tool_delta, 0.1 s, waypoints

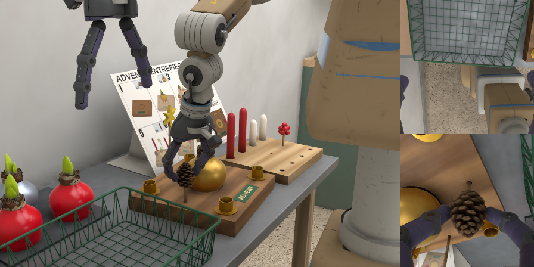R -32 359 829, -14 97 22, -84 0 -54, 33, tips 0 -25 145, 0 25 146. L -120 127 600, 0 100 0, 46 0 89, 126, tips 0 75 146, 0 -74 147. Base. Camera 464, 0 31 95, 100 0 0

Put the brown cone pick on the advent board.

R503500507500500500485t500516494i500476491 L500500500500500500500 B500500500
